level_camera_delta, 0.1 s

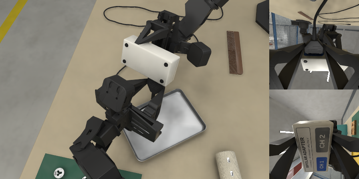R 3 412 328, -60 -38 -70, -16 92 -36, 60. L 35 449 272, 62 17 77, -78 6 62, 40. Camera 611, -1 86 51, 100 2 0

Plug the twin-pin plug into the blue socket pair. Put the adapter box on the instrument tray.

R500499500501501501496 L501498501500500500496
